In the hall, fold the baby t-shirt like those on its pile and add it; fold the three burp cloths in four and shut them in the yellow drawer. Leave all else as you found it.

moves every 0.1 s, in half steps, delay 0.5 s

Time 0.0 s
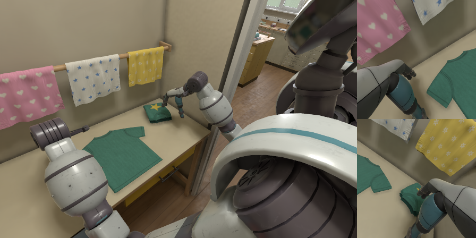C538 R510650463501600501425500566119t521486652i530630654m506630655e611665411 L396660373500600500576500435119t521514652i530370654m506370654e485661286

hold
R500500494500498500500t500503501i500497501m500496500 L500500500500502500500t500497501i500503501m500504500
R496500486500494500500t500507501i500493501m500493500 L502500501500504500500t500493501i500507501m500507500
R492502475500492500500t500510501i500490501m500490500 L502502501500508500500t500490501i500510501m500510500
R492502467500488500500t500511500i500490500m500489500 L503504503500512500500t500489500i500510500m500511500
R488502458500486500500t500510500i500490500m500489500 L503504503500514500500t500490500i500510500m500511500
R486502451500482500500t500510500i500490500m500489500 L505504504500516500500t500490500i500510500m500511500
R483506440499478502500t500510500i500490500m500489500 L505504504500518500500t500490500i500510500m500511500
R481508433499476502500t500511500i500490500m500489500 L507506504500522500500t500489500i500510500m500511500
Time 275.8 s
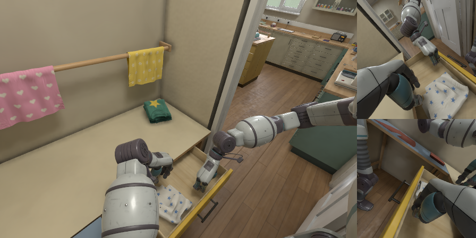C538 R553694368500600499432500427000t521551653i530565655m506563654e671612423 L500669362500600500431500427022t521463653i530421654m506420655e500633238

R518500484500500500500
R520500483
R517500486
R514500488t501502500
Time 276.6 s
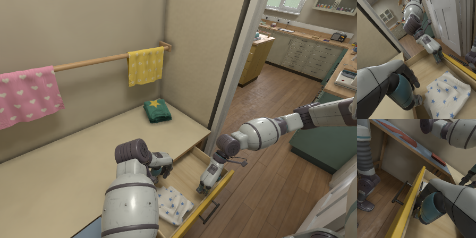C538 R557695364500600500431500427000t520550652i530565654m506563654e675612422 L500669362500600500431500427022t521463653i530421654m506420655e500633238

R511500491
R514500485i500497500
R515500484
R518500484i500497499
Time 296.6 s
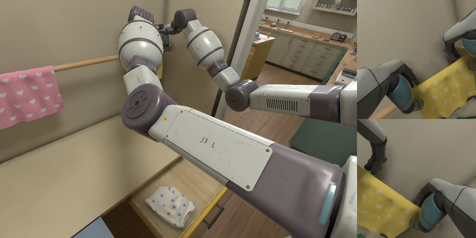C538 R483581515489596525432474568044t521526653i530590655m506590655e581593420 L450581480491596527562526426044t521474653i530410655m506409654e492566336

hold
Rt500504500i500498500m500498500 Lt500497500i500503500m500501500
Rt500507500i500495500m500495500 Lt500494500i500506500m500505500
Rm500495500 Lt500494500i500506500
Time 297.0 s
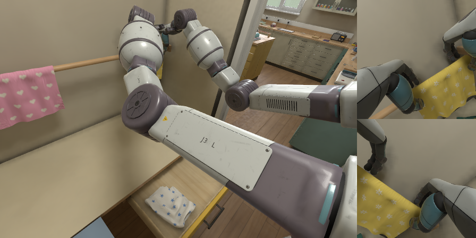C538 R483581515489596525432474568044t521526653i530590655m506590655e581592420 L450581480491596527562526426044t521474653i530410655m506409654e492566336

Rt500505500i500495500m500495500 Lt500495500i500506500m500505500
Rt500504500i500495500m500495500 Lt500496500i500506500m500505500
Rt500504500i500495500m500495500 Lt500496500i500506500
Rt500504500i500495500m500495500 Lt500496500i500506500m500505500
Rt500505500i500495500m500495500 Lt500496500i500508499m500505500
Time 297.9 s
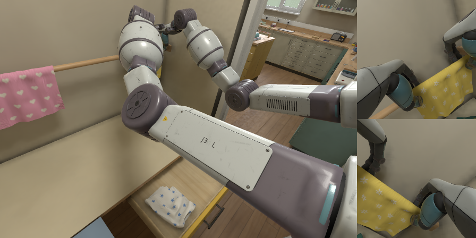C538 R483581515489596525432474568026t521534654i530581655m506581655e581592420 L450581480491596527562526426026t522465653i530419655m506418654e492566336

Ri500492499m500498499 Lt500495499i499508499m500502499
Rt501506499i500495498m500497498 Lt500490497i499511498m500505498
Rt501510498i500493497m500495498 Lt501486496i499514497m500507497
Rt501514497i500490496m500494498 Lt501485496i500514496
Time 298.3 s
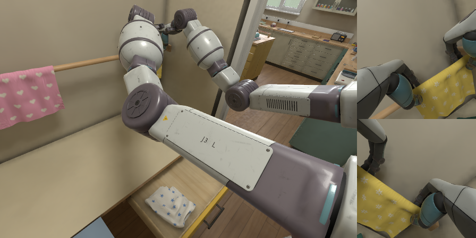C538 R483581515489596526432474568023t521534654i530576655m506577656e581592420 L450580480491596527562526426022t522463654i530420656m506422655e492566336

Rt501514497
Ri499490497
hold
hold
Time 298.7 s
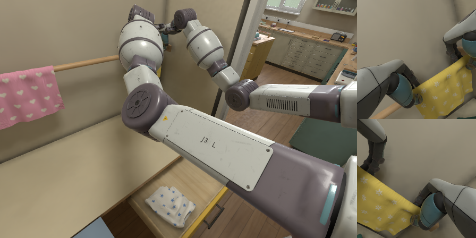C538 R483581515489596526432474568022t521533654i530575656m505576655e581592420 L450580480491596527562526426020t522462654i530421656m506422656e492566336

hold
hold
R502496499 L502500499
R502494499 L503498497
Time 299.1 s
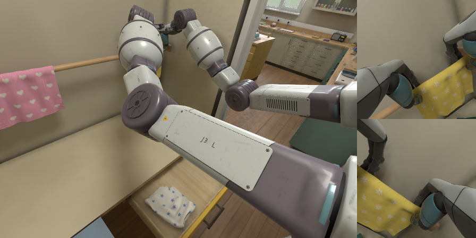C538 R483581515489596526432474568021t521534653i530575655m505576655e581592420 L450580480491596527562526426020t522462654i530421656m506422655e492566336

R502490496 L503496497
R502488496 L505492496
R502486496 L503490495
R503484495 L503490495
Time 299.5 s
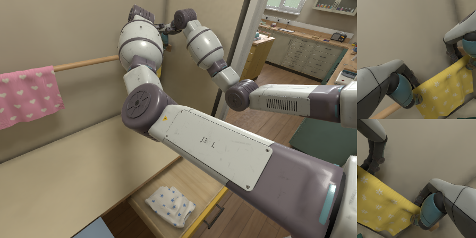C538 R483581515489596526432474568021t521534653i530575655m505577655e581592420 L450580480491596527562526426020t522462654i530421656m506422655e492566336

R503486495 L503494495
R503490495 L503496495t500488497
R502498496m501495498 L502502496t500494498i500506498m500502499
R498508501t501509498 L497506500t500499500i500502500
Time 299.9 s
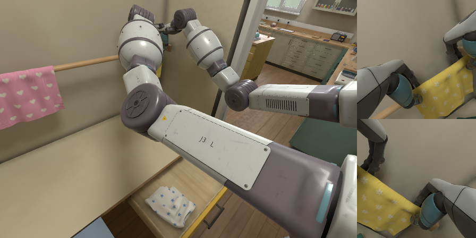C538 R483581515489596525432475568021t521534654i530575656m505576655e581592420 L450579480491596527562526426019t522462654i530422656m506423655e491566336

R497510503t501504499 L497504503t500498499
R498508501t500501500i500497499m500500501 Lt499500500i500501500m500501500
Rt501503499i500496499 L498502501t500499500m500501500
R498506501t501502500
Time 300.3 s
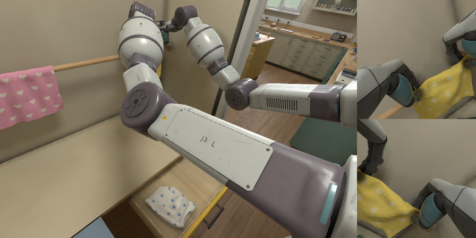C538 R483577514489596526432473568009t521541652i529571654m505571654e581591420 L451577479491596527562527426002t522452652i530432653m506427654e491565336

Rt501503500i500495499m500499500 L497500500
R498504501t501504499m500498499 Lm500502500
Rt501506499i500493498m500498499 Li500502500
Rt501507498m500497499 L498498501t500497499
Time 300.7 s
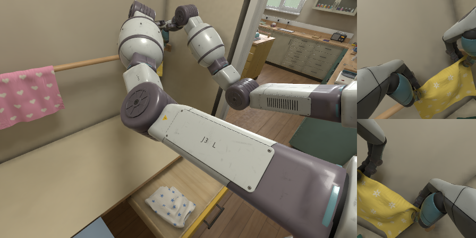C538 R483577514489596526432474568008t521542652i529570654m506571654e581591421 L451577479491596527562526426003t522453652i530432654m506427654e491565336

Rt501508498i500493498 Lt500496499i500504499m500503499
Rt500503499i500496499m500499500 Lt500495498
Lt500494498i499505498m500503499
hold
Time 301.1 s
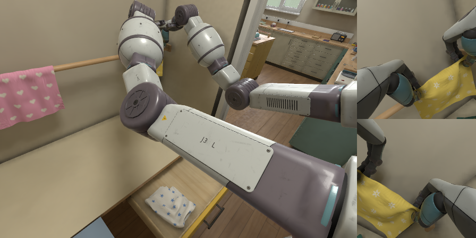C538 R483576514489596526432474568007t522543652i530570654m506570654e581591421 L451577479491596527562526426003t522452652i530432654m506427654e491565336

Lt500494498
Rt500503500i500496499 Lt501491497i500506498m500503499
R500506500t500504500 Lt501490497i500507498
Rt500503500 L500500500t501489497i500508497m500503499
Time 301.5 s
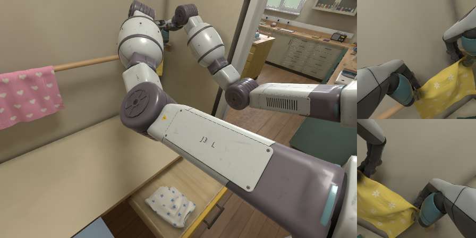C538 R483576514489596526432474568005t522543652i530568654m506569654e581591421 L451576479491596527562526426001t522452652i530432654m506428654e491565336

R500506500t500504499i500495499m500498500 Lt501488496m500504499
Rt501506498i500494498m500497499 L500500500t501487496i500509497
R500504500t500504499i500495499 L500500500t501486495i500510496m501505498
Rm500498499 Lt501485495i499511496
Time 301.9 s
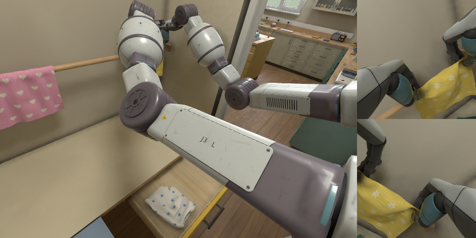C538 R483576514489596526432474568005t522543652i530568654m506569654e581591421 L450576479491596527562526426001t522452652i530432654m506429654e491565336

R500502500t500504499 L500498500t501484494i499512495m501505498
R499500498t501506498i500495498m500497499 L499494498t501483494i499513495m500506498
R500496497t501507498i499495498 L500490497t502482494
R502490496t501507498i499495498 L502488496t502481493i500514495
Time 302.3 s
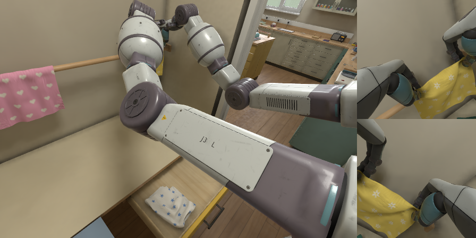C538 R483576514489596526432474568003t522544652i530567654m506569654e581591421 L451576479491596527562526426000t522451652i530432654m505430654e491565336

R502484496t501508498i499494498m500497499 L502484496t502480492i500515494m500506497
R503480495t501508498 L502480493t502479492i499516494m500507497
R503478495t501509497i500493497m500497499 L502478493t502478491i498517493
R502484496t501510497i500492497 L502486496t502477491m501507497
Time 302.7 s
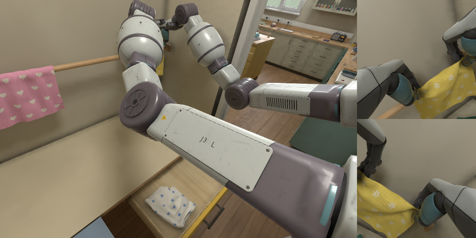C538 R483575514489596525432474568001t522545652i530565654m506568654e580590421 L451575479491596527562526426000t522451652i530432654m506431654e491565336

R500494497t501511497i500491497m500497499 L502494499t502476490i500518493m501507497
Rt501512496 Lt503475489i500519492
Rt502513496i500489496m501497499 Lt503474489m501508497
Rt502514496m501496499 Lt502472488i498519491m501508496
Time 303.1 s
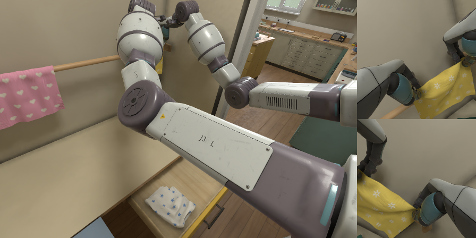C538 R484571513489596526432474568000t521546652i529565654m506566653e580589421 L451571477491596527562526426000t522451652i530432655m505431654e490563335

Rt502515495i499488495 Li500520491m500509496
Rt502516495i498487495m500496498 Lt503471488i501521491m500509496
Rt502517494i498486494m500495497 Lt503470487
Rt503518493i499485494 Lt502469486i495521490m501510495
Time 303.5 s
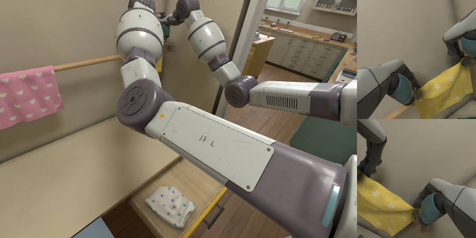C538 R484570512489596525432474568000t521547652i530565655m505565653e580589421 L451570477491596527562526426000t522451652i530433655m506432654e490563335

Rt503519493i500484494m500494498 Lt502469486i491519491m501509496
Rt503520493 Lt503469485
Rt503521492i499483493m501494497 Lt503469485m501510495
Rt504523492i499482493m501493497 Lt504468484i489519491
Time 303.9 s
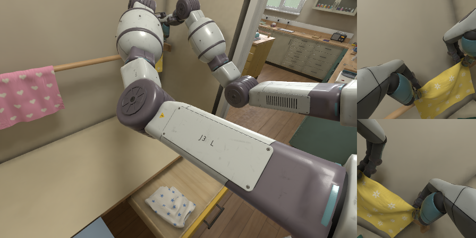C538 R484570512489596525432474568000t521548652i529565655m506564654e580588421 L451569477491596527562526426000t524450652i536435654m505433653e490563335

Rt504523491i499482492
Rt504524491i499481492 Lt505467484m501511495
Rt504526490i497481492m501492496 Li492521490
Ri498480491 Li492522489
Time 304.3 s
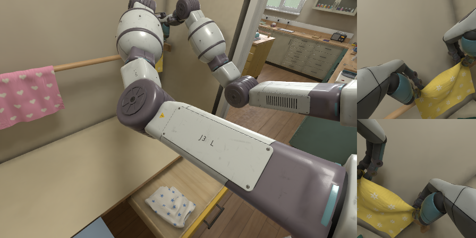C538 R484570512489596525432474568000t520548652i530564655m505563654e580589421 L451570477491596527562526426000t522448652i539437654m506433653e490563335

Rt503527489i495480491m501491495 Li494524489
Rt504528488 Lt509467484i498526488m501514493
Rt505529488i498478490m501490495
Rt505529487i498477489
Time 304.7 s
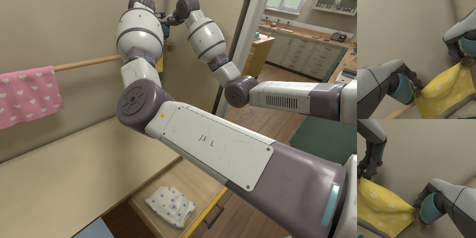C538 R484570512489596525432474568000t521548652i532563655m506563654e580589421 L451570477491596527562526426000t520447652i536435654m505433654e490563335

Rt505530487i498476489 Lm503514493
Rt506531486
Rt505532485i498475488m501489494
Rt505533485
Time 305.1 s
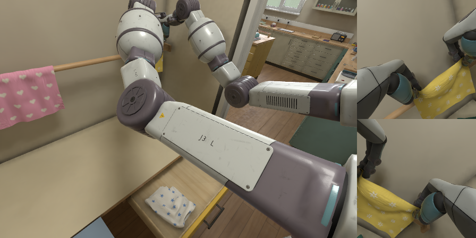C538 R484570512489596525432474568000t520549652i530564655m506563654e580589421 L451570477491596527562526426000t517447651i530435655m504431655e490563335

Rt506534485i497474488m501488494
Rt506535484i498473487
Rt506535483
Rt506536483i497472487m500487493
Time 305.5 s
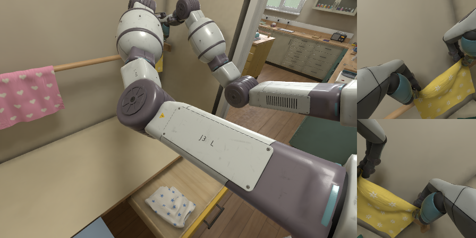C538 R484570512489596525432474568000t520549652i531563655m506563654e580589421 L451570477491596527562526426000t516448651i529435655m506431656e490563335

hold
Rm499487493
hold
hold
Le511512506
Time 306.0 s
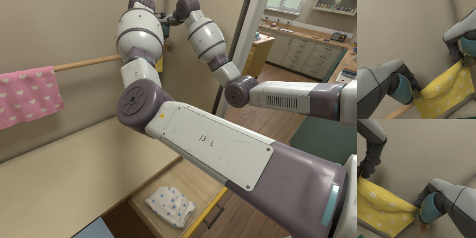C538 R484570512489596525432474568000t521549653i531563655m508563655e580589421 L451570477491596527562526426000t516448651i529435655m506431656e490563335

L500498500e524526516
Rt506537483 Le533532522
Le534530524
Le535528522
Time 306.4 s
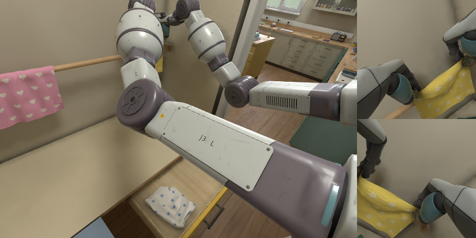C538 R484570512489596525432474568000t520548653i531563655m507563655e580589421 L451570477491596527562526426000t516448651i529435655m506431656e490563335

Rt506537482 L500500500e538526522
Le537522521
L499500498
hold
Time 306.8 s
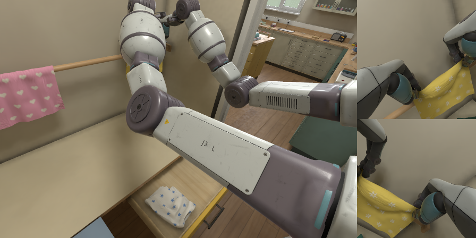C538 R484570512489596525432474568000t520548653i531563655m507563655e580589421 L451570477492596527562526426000t516448651i529435655m506431656e496569339

hold
hold
hold
hold
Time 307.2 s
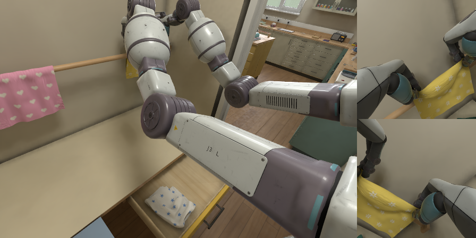C538 R484570512489596525432474568000t520548653i531563655m507563655e580589421 L451569477492596527562526426000t516448651i529435655m506431656e502573343

hold
hold
hold
hold
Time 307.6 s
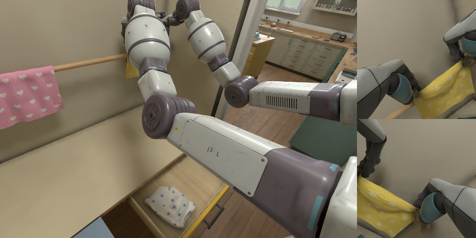C538 R484570512489596525432474568000t520548653i531563655m507563655e580589421 L451570477492596527562526426000t516448651i529435655m506431656e502573343

hold
R502494499 L502494499
R503486497 L505488496e492494497
R506480495 L506480495e485492492
R509476492 L506476492e482490489
R509474489 L512474489e480488486
R512466489501500502500 L514466488501500502500e473482481
R517466486 L515468484e469482477
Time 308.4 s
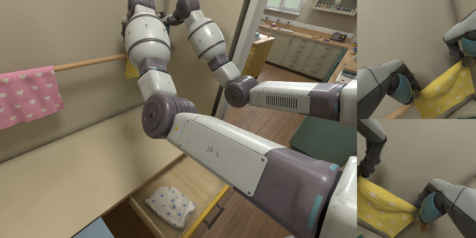C538 R484569512489596525432474568000t520548653i531563655m507563655e580588422 L452568477492596527562526426000t516448651i529435655m506431656e501572343

R520472480 L520474480e470488475
R523478477501500502500 L523478477502500499500e477500477
R526480475 L526478475503502500500
R533488471 L532488470
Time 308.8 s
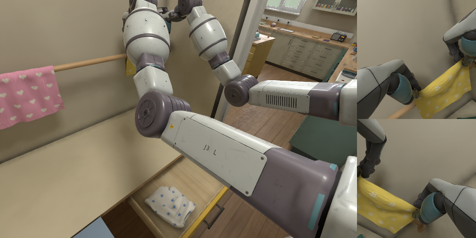C538 R486563510488596526432473568000t520548653i531563655m507563655e580587422 L453562475491596527562527426000t516448651i529435655m506431656e497569340

R536490466501500502500 L538490464501500502500
R541490462 L541492459
R543492457501500502500 L543492457501500502500
R541494456 L543496457
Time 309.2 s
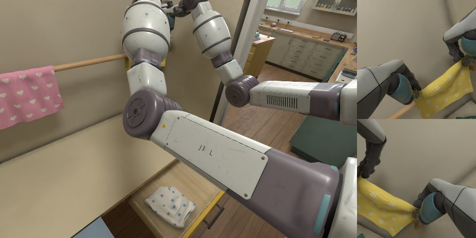C538 R491558505487595527432472568000t520548653i531563655m507563655e582589422 L458557470490595529562528427000t516448651i529435655m506431656e492569335

R538500456500500500500 L540498457500500500500e479516470
R535504458 L535504458498500501500e469504461
R530508458500498500500 L531508457e473508463
R527516455497498500500 L527516455
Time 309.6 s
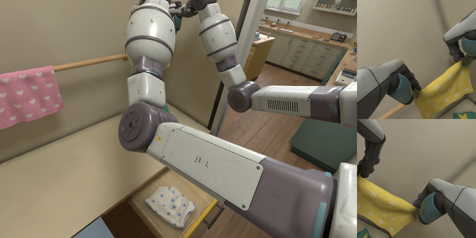C538 R499556497486595529433470567000t520548653i531563655m507563655e586596421 L466556462489595530561530427000t516448651i529435655m506431656e490577330

R524524452497498500500 L524524452497500500500
R522528452497498500500 L522528452e479520457
R517528453 L517526453e466504450
R513528454497498500500 L512528453497498500500e473508454
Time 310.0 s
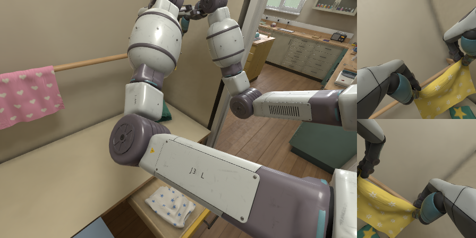C538 R507556488485594529433468567000t520548653i531563655m507563655e590603419 L474556453487594531561532427000t516448651i529435655m506431656e485580323

R509532455497496500500 L509532455e487520464
R507530459497496500500 L507532459497500500500
R505532461497498500500 L505532461496500501500
R504536459496498498500 L504536459494498500500
